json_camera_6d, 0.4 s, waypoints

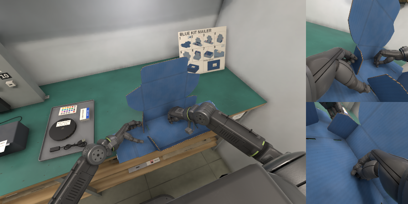R 91 97 686, -13 58 80, -76 -58 30, 0, tips 11 52 97, 18 34 101, 3 38 100, -11 42 101, -23 43 92. L -53 132 607, 90 19 39, 10 78 -61, 73, tips 13 3 104, 17 -84 105, 4 -82 105, -10 -82 102, -24 -83 89. Base. Head -20 50. Camera 1399, 0 -64 -77
{"right": {"position": [0.091, 0.097, 0.686], "rotation": [-0.635, 0.572, -0.519, -0.761, -0.578, 0.295], "gripper": 0.000, "thumb": [0.011, 0.052, 0.097], "index": [0.018, 0.034, 0.101], "middle": [0.003, 0.038, 0.100], "ring": [-0.011, 0.042, 0.101], "little": [-0.023, 0.043, 0.092]}, "left": {"position": [-0.053, 0.132, 0.607], "rotation": [0.418, -0.591, -0.690, 0.101, 0.785, -0.611], "gripper": 0.073, "thumb": [0.013, 0.003, 0.104], "index": [0.017, -0.084, 0.105], "middle": [0.004, -0.082, 0.105], "ring": [-0.010, -0.082, 0.102], "little": [-0.024, -0.083, 0.089]}, "base": [0.000, 0.000, 0.000], "head": [-0.348, 0.873]}

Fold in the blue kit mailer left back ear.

{"right": {"position": [0.092, 0.103, 0.690], "rotation": [-0.634, 0.568, -0.524, -0.762, -0.575, 0.298], "gripper": 0.000, "thumb": [0.009, 0.038, 0.104], "index": [0.022, 0.043, 0.104], "middle": [0.000, 0.043, 0.103], "ring": [-0.010, 0.042, 0.101], "little": [-0.023, 0.043, 0.092]}, "left": {"position": [-0.002, 0.105, 0.622], "rotation": [0.316, -0.613, -0.724, 0.125, 0.783, -0.609], "gripper": 0.072, "thumb": [0.012, 0.003, 0.104], "index": [0.018, -0.080, 0.106], "middle": [0.004, -0.083, 0.105], "ring": [-0.010, -0.082, 0.102], "little": [-0.024, -0.082, 0.089]}, "base": [0.000, 0.000, 0.000], "head": [-0.347, 0.872]}
